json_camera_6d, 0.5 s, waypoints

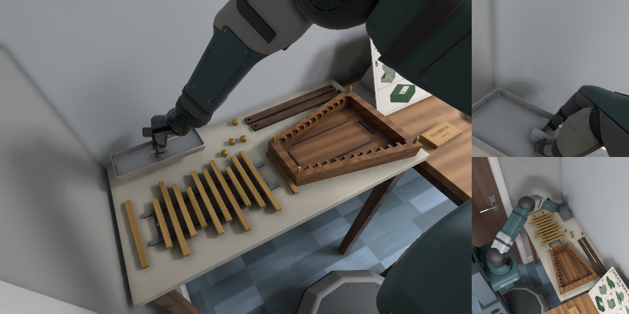R -212 -20 712, -32 73 60, -44 -68 59, 1, tips 15 34 125, 16 57 126, 7 44 64. Base. Camera 594, -9 -63 -78
{"arm": {"position": [-0.212, -0.020, 0.712], "rotation": [-0.837, 0.075, -0.543, -0.443, -0.675, 0.589], "gripper": 0.001, "thumb": [0.015, 0.034, 0.125], "index": [0.016, 0.057, 0.126], "middle": [0.007, 0.044, 0.064]}, "base": [0.000, 0.000, 0.000]}

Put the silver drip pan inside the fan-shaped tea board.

{"arm": {"position": [-0.139, -0.061, 0.671], "rotation": [-0.856, 0.129, -0.500, -0.443, -0.681, 0.583], "gripper": 0.000, "thumb": [0.016, 0.041, 0.123], "index": [0.017, 0.049, 0.124], "middle": [0.006, 0.044, 0.064]}, "base": [0.000, 0.000, 0.000]}
